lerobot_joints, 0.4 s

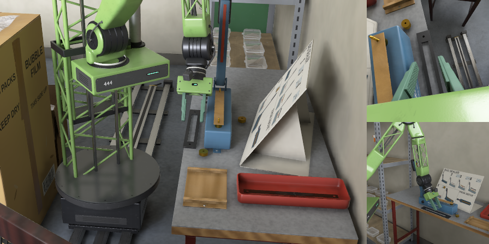R joints -7 34 139 -123 31 -11, 690 -23 41, 44 -37 -82, -64 -77 0, 47. Torso joints 560. Base. Camera 1802 -841 757, -72 51 -46, 57 82 2
{"j1.pos": -7.2, "j2.pos": 33.7, "j3.pos": 138.7, "j4.pos": -123.4, "j5.pos": 30.6, "j6.pos": -11.3, "grip.pos": 45, "t1.pos": 559.8, "forward.pos": 0.0, "left.pos": 0.0, "turn_left.pos": 0.0}

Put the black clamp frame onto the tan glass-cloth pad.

{"j1.pos": -7.3, "j2.pos": 36.1, "j3.pos": 139.2, "j4.pos": -127.0, "j5.pos": 32.2, "j6.pos": -6.9, "grip.pos": 45, "t1.pos": 559.9, "forward.pos": 0.0, "left.pos": 0.0, "turn_left.pos": 0.0}
